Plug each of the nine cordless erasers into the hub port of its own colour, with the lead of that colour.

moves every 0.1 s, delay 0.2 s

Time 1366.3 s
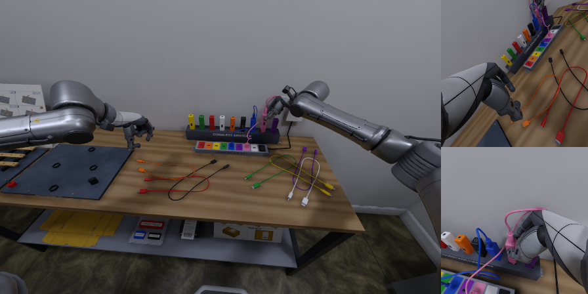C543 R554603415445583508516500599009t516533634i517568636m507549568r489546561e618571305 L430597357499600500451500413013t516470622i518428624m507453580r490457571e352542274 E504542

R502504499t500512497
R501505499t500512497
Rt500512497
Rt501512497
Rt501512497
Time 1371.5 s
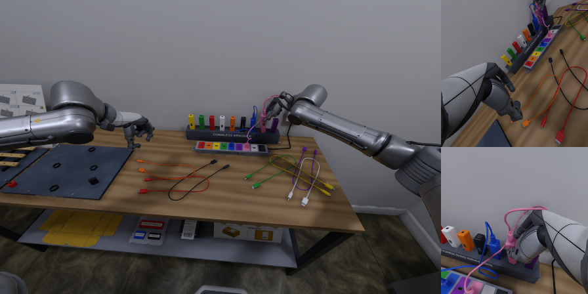C543 R552603413451586515513490599009t516533634i517568636m507549568r489546561e620572303 L430597358499600500451500413013t516470622i518428624m507453580r490457571e352543274 E504542

Rt500511497
R499503498t500511497
Rt500511497
R502504500499498501500t500511497
R503504500498498502500t500511497
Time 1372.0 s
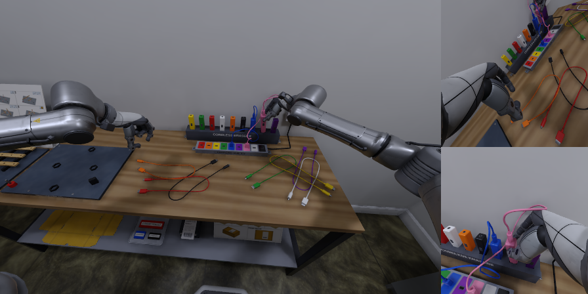C543 R551603412451586516513489599009t516533634i517568636m507549568r489546561e620573303 L430597358499600500451500413013t516470622i518428624m507453580r490457571e352543274 E504542

R503504500497502503500t500511497
R503504501497504503500t500511497
R503505501497502503500t500511497
R503505501497499502500t500511497
Rt500511497
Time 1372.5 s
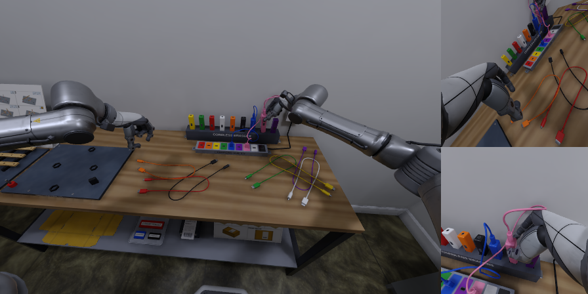C543 R553603413448584513515493599009t516533634i517568636m507549568r489546561e620572304 L430597358499600500451500413013t516470622i518428624m507453580r490457571e352543275 E504542

Rt500511497
Rt500511497
Rt500511497
R500502498t501515495i502484495
R500498499t502521493i503478492e499495502
R500495499500500500500t502522493i504477492
R499494499502500499500t502522493i504477492
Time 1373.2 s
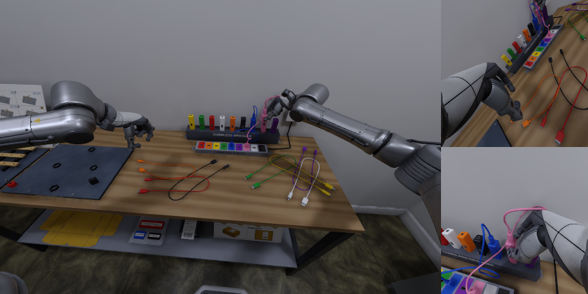C543 R553602413447584511513495599008t516534634i517568636m507549568r489546561e620571304 L430597358499600500451500413013t516470622i518428624m507453580r490457571e352543274 E504542

R498495497504500498500t502522492
R497497495505500497500t502522492
R498499495505500497500t502522492
R499501497503500498500t502522492
R500502499t502522492
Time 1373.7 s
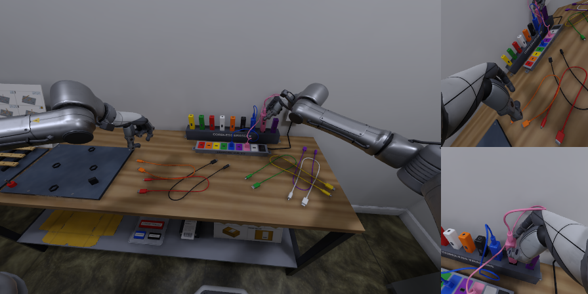C543 R552601412451585517513488598008t516534634i518568636m507549568r489546561e621572303 L430597357499600500451500413013t516470622i518428624m507453580r490457571e352542274 E504542

R500503499t502522492
Rt502522492
Rt502522492
Rt502522492
R499499498t502522492
